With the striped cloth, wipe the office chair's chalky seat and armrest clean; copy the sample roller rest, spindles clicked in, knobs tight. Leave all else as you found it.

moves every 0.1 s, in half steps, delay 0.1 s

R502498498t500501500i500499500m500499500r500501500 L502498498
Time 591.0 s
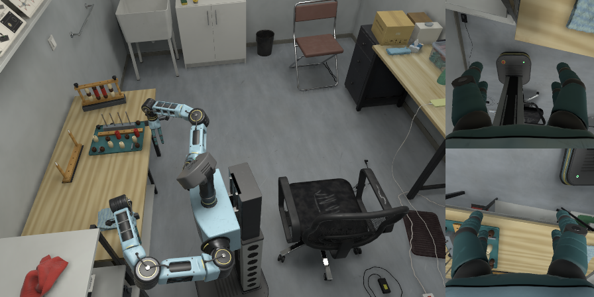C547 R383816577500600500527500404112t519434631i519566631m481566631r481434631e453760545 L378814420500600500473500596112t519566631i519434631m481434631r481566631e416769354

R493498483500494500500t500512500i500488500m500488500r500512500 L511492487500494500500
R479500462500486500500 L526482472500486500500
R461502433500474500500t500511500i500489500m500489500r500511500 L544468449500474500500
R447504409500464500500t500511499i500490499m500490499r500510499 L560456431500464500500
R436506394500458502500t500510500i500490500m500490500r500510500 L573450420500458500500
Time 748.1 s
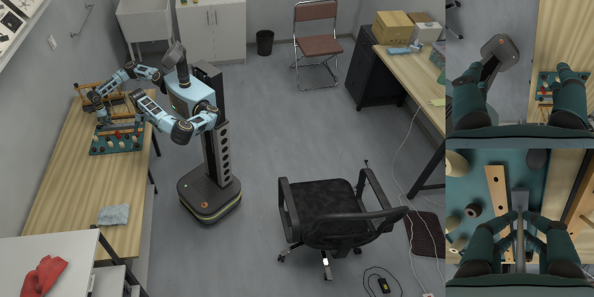C547 R281846644508600500491500600003t519491631i519511631m481506631r481495631e336774689 L382779550500600500400500492112t519566631i519434631m481434631r481566631e439740502

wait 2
R504484500
R504466500
R502444500
R504428502500502500500
R511416515500506500500
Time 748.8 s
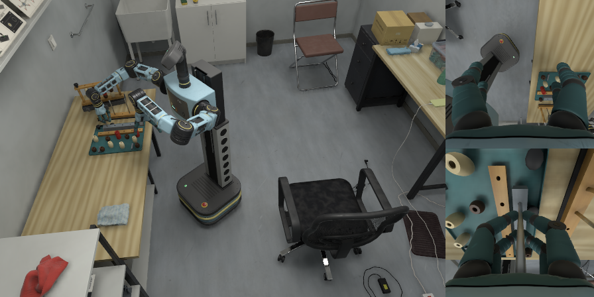C547 R281838644508600500492500600003t519491631i519511632m481507631r481495631e337772690 L382779550500600500400500492112t519566631i519434631m481434631r481566631e439740502

R519412532500510500500
R533430561500518500500
R547450586500524500500e557454559
R556468603500528498500
R557476607500532498500
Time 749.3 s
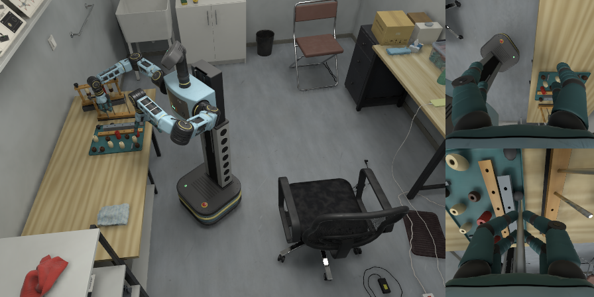C547 R288824657508600499505501600003t519491631i519511632m481507631r481495631e347763701 L382779550500600500400500492112t519566631i519434631m481434631r481566631e439740502

R557482609500534498500
R556494603500532498500
R544532580500524498500
R530570553e527494512
R516582527502506500500
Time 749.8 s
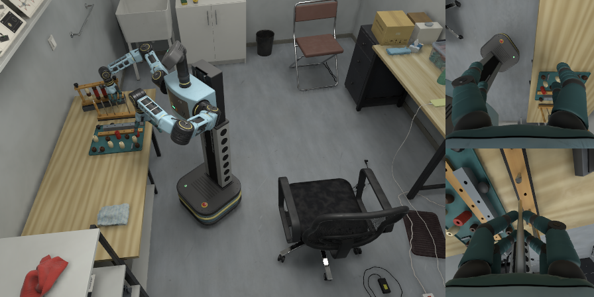C547 R298828677508600497525501597003t519491631i519511632m481507631r481495631e362755709 L382779550500600500400500492112t519566631i519434631m481434631r481566631e439740502

R507570511
R506542504
R504518500
hold
hold
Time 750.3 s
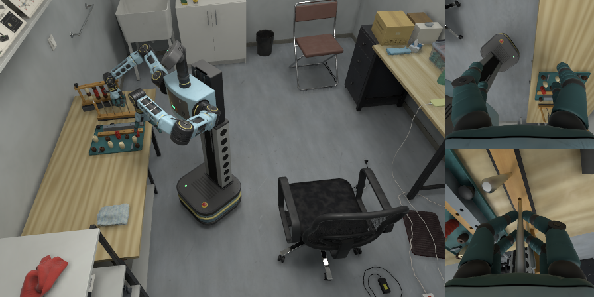C547 R299838678508600498526500596003t519491631i519511632m481507631r481495631e361756708 L382779550500600500400500492112t519566631i519434631m481434631r481566631e439740501

hold
hold
R502500498
R502504498
R502508498
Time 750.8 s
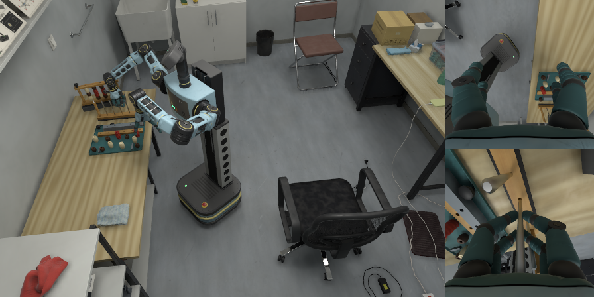C547 R299838678508600498526500596003t519491631i519511632m481507631r481495631e360756708 L382779550500600500400500492112t519566631i519434631m481434631r481566631e439740502

R502508498
R502508500
R502510500
R502510500
R502510500
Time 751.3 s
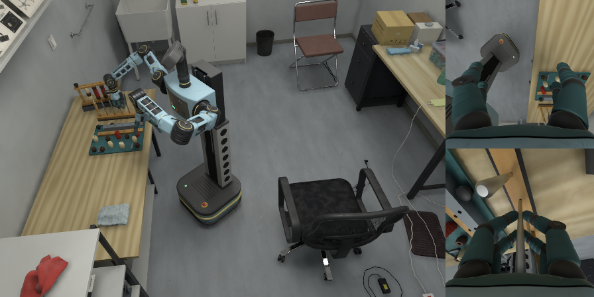C547 R299841678508600498526500596003t519491631i519511632m481507631r481495631e359757708 L382779550500600500400500492112t519566631i519434631m481434631r481566631e439740502

R504510500
R504512500
R502512498
R502510498
R502510498
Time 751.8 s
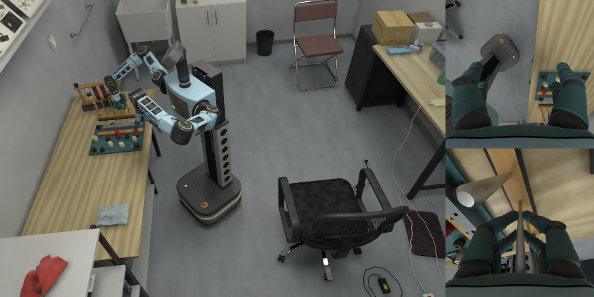C547 R299844678508600498526500596003t519491631i519511632m481507631r481495631e358757708 L382779550500600500400500492112t519566631i519434631m481434631r481566631e439740502

R504510500
R502512500
R502510500
R502508500
hold
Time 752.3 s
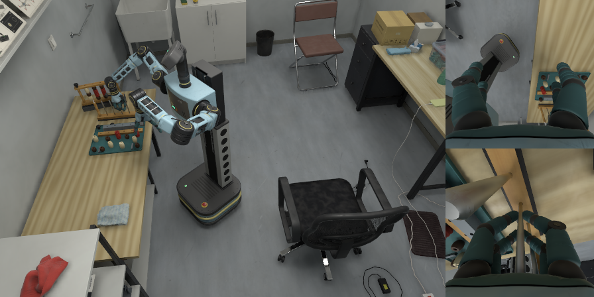C547 R299845678507600498527500596003t519492631i519511632m481507631r481495631e358757707 L382779550500600500400500492112t519566631i519434631m481434631r481566631e439740502

R502500500
hold
R502500500
hold
hold
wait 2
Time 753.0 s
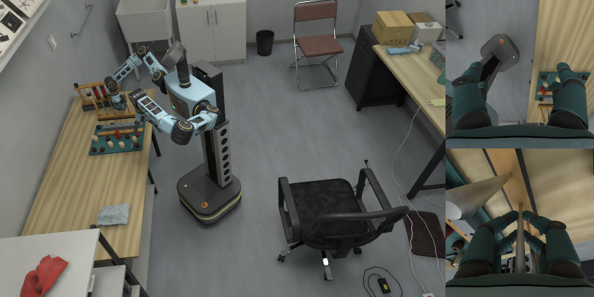C547 R299845678508600498526500596003t519492631i519511632m481507631r481495631e358757707 L382779550500600500400500492112t519566631i519434631m481434631r481566631e439740502

R504506500
R504508500
R504510500
R502510500
R502512500
hold
Ri500488495
